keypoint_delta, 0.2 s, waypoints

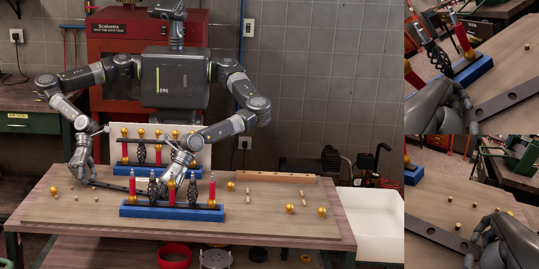R -392 855 1729, 28 95 -14, -36 -4 -93, 11, tips 18 29 107, 19 65 109, 6 45 63, -10 43 56, -22 42 51. L -124 856 1630, -29 96 8, 35 3 94, 12, tips 17 -26 108, 18 -62 109, 6 -44 66, -10 -41 59, -22 -40 54. Base. Camera 1755, 1 35 94, 100 -3 0

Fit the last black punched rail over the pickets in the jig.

R504462495497500489506501510t499513493i502486492m500500500r500500500l501499501 L505462497496500487505500510t500493495i502513492m500500499r500499499l500499499 B500500500
